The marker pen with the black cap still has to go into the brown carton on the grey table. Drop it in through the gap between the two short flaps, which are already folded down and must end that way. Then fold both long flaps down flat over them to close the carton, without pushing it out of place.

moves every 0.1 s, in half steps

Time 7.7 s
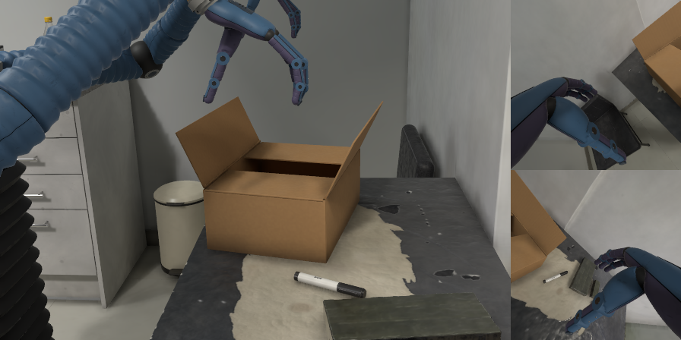C519 R498551484500600500599500488116t515473639i523611642m506611642r489611637e397561415 L507547659500600500401500511116t515527639i523389642m506389642r490388637e411569726

R498498498 L498496498
R504508500500498500500t500503501i500496500m500496500r500496500
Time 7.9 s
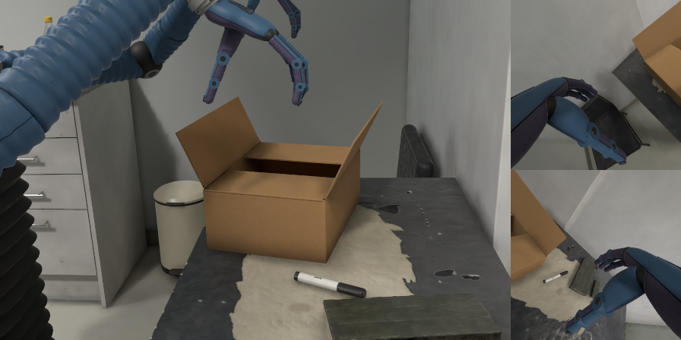C519 R498551484500600500599500489116t515473639i523611642m506611642r489611637e397561415 L507547659500600500401500511116t515527639i523389642m506389642r490388637e411569726

R516526503500494500500t500506502i500493500m500493500r500493500
R530550505500488500500t500509502i500490500m500490500r500490500 L496496498
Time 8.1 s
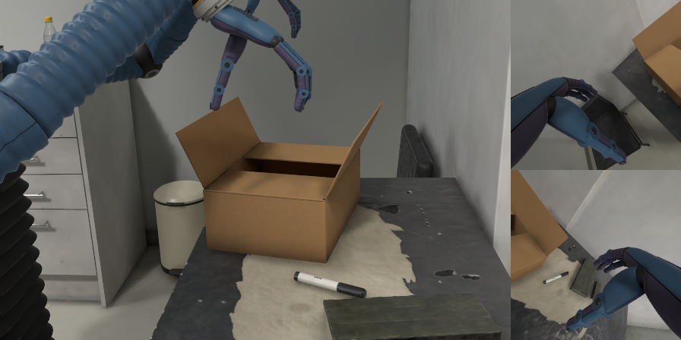C519 R501555485500600500600500491113t515478640i523605642m506606642r489606637e397562415 L507547659500600500401500511116t515527639i523389642m506389642r490388637e411569726

R544570508500484500500t500510501i500490500m500490500r500490500
R550586508500480500500t500509503i500490500m500489500r500489500
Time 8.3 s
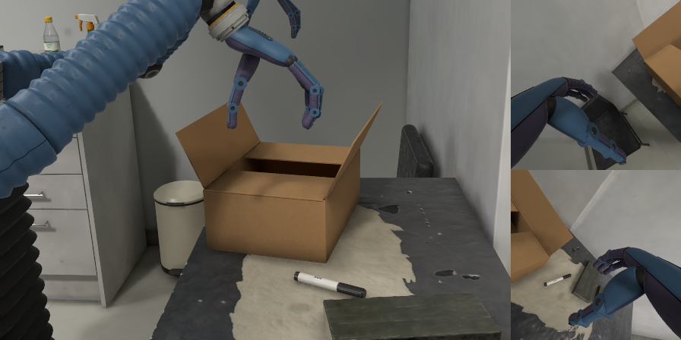C519 R505561486499600500600501496102t515483641i523600642m506600642r490601637e398566416 L507547659500600500401500511116t515527639i523389642m506389642r490388637e411569727

R552590508502478498500t500509501i500490500m500489500r500489500
R548594508502478498500t500511500i500489500m500489500r500489500
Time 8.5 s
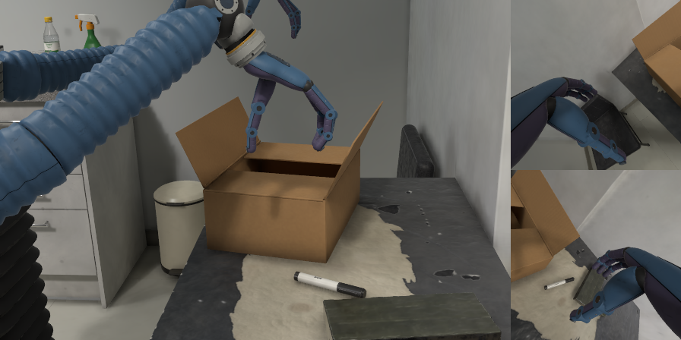C519 R512573487500600500600500506086t515490643i523592642m506591642r490592637e399570417 L507547659500600500401500511116t515527639i523389642m506389642r490388637e411569726

R546594508500478498500t500509501i500499500m500501500r500495500
R544594508500478498500t500506503i500498500m500501500r500498500
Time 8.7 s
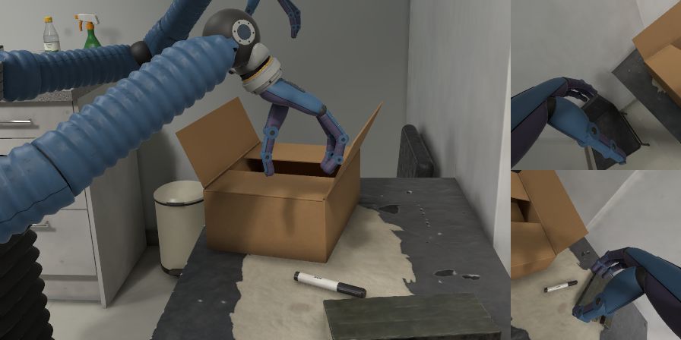C519 R517583488500600500599500514079t515496643i523590642m506591642r490588637e400575419 L507547659500600500401500511116t515527639i523389642m506389642r490388637e411569726

R544596508500480498500t500494500i500498500m500498500r500499500
R540600506500478500500t500498497i500495500r500497500
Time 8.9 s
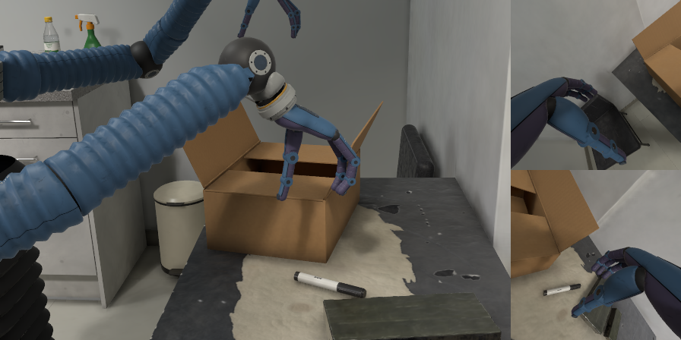C519 R522594489500600500598500522081t515492644i523587642m506589642r490588637e400580420 L507547659500600500401500511116t515527639i523389642m506389642r490388637e411569727

R538600506500478500500t500500496i500496500m500495500e513556527
R532594505502478498500m500496500r500498500
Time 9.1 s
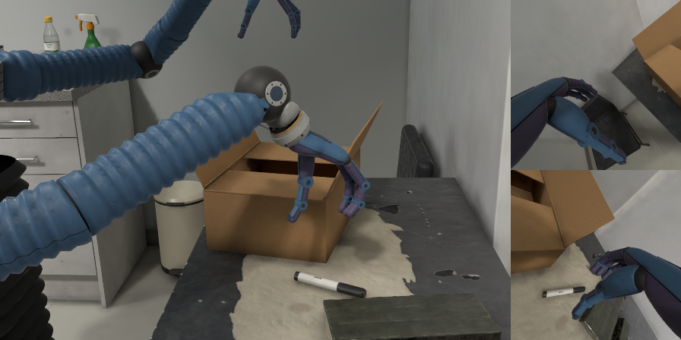C519 R526605490499600500595501530078t515493641i523585642m506586642r490585637e401585423 L507547659500600500401500511116t515527639i523389642m506389642r490388637e411569727

R526588505502480498500t500503500
R520566503500486498500t500505501i500499500
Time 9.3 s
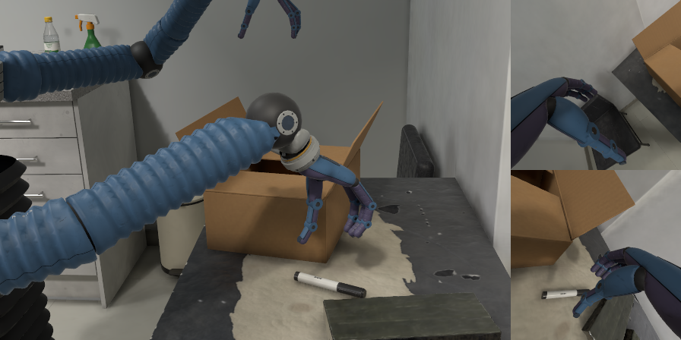C519 R528614491500600500593500537074t515495642i523585642m506584642r490585637e402590424 L507547659500600500401500511116t515527639i523389642m506389642r490388637e411569726

R512542503500490498500t500509502i500494499m500497499e507510512
R504518500t500501500i500499500m500500499e504498504
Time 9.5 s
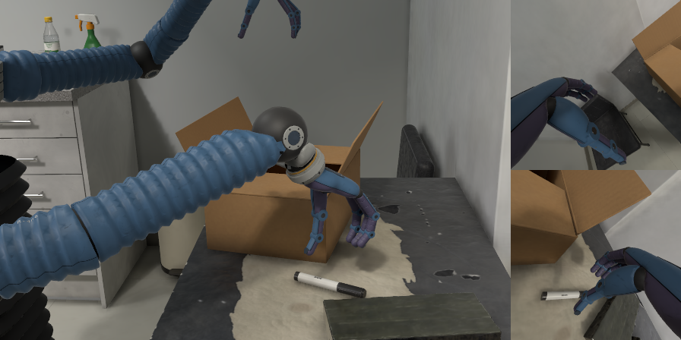C519 R530618491500600500592500540066t515500643i523581642m506583642r490585637e402591425 L507547659500600500401500511116t515527639i523389642m506389642r490388637e411569727

Rt500503501i500499500m500499500
R498500498500500500500t500498500i500503501m500501501
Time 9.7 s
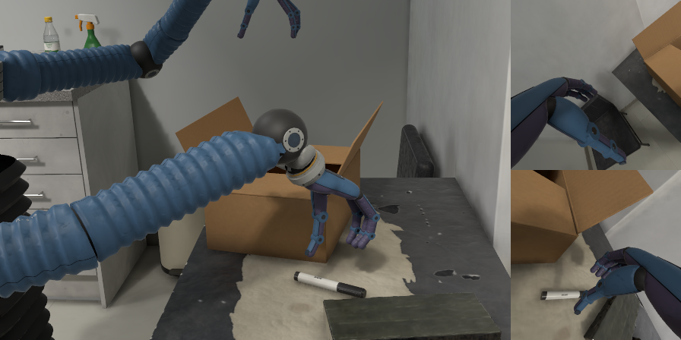C519 R530618491500600500592500540068t515500643i523582642m506583642r490585637e402590425 L507547659500600500401500511116t515527639i523389642m506389642r490388637e411569727

Ri500502500
Rm500501500
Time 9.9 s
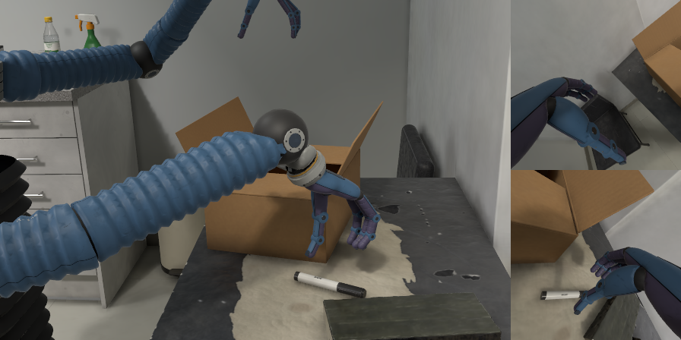C519 R530619491500600500592500540070t515499643i523584642m506584642r490585637e402590425 L507547659500600500401500511116t515527639i523389642m506389642r490388637e411569727

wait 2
R496494500
R496492500
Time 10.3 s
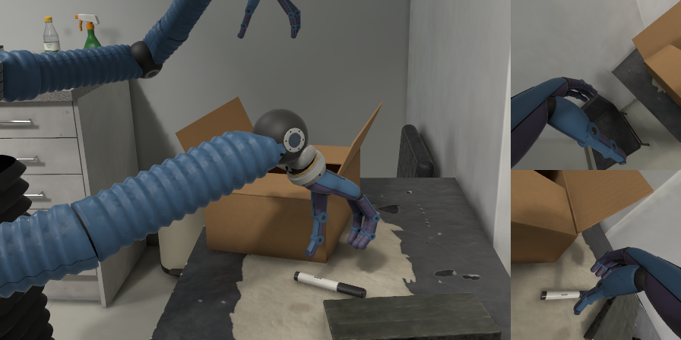C519 R530618491500600500592500540070t515499643i523584642m506584642r490585637e402590425 L507547659500600500401500511116t515527639i523389642m506389642r490388637e411569727

hold
R496496498
